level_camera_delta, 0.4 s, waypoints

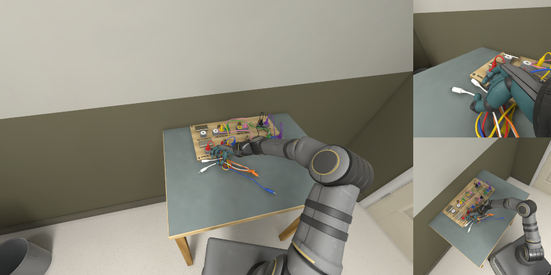R 33 621 464, -59 73 -34, -50 0 86, 16, tips 14 19 90, 14 58 91, 5 36 62. Base. Camera 655, 0 71 70, 100 0 0

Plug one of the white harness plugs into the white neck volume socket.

R459524469500488500494t500503501i500499500m500500500 B500500500
